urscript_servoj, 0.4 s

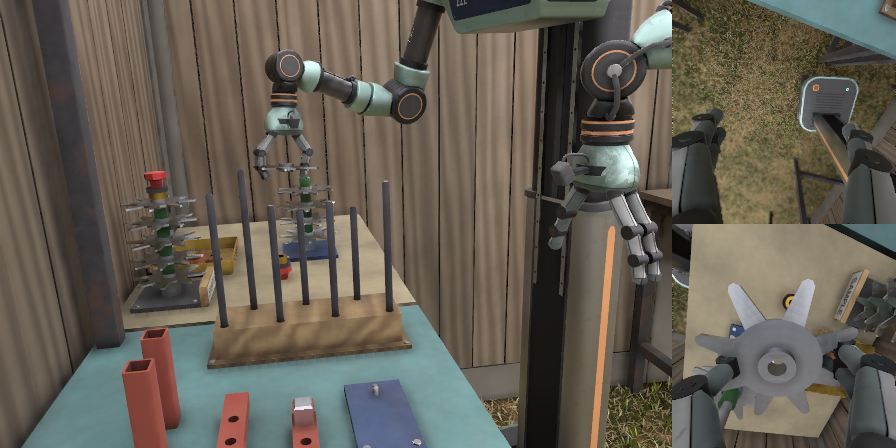R joints 4 17 108 20 -106 0, 451 -298 235, 10 5 -99, 99 10 10, 75, tips 0 -49 145, 12 43 146, -12 43 146. L joints -53 69 131 39 -62 134, 204 363 187, 0 0 -100, 0 -100 0, 126, tips 0 75 145, 12 -74 147, -12 -74 147. Torso joints 932. Base. Camera 755 866 422, -33 -91 -25, -93 36 -5
servoj([0.0783, 0.2934, 1.8883, 0.3548, -1.8492, 0.0039]) # right
rq_move(103) # right
set_thumb([0.000, -0.049, 0.145]) # right
set_index([0.012, 0.043, 0.146]) # right
set_middle([-0.012, 0.043, 0.146]) # right
servoj([-0.9332, 1.2054, 2.2936, 0.6807, -1.0880, 2.3419]) # left
rq_move(0) # left
set_thumb([0.000, 0.075, 0.145]) # left
set_index([0.012, -0.074, 0.147]) # left
set_middle([-0.012, -0.074, 0.147]) # left
set_torso([0.932])
set_base([0.000, 0.000, 0.0000])

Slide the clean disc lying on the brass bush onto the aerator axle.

servoj([-0.0140, 0.6642, 1.9945, 0.7131, -1.8641, 0.1654]) # right
rq_move(133) # right
set_thumb([0.000, -0.034, 0.145]) # right
set_index([0.012, 0.031, 0.146]) # right
set_middle([-0.012, 0.032, 0.145]) # right
servoj([-0.9354, 1.2083, 2.2936, 0.6799, -1.0849, 2.3445]) # left
set_base([0.000, 0.000, 0.0003])
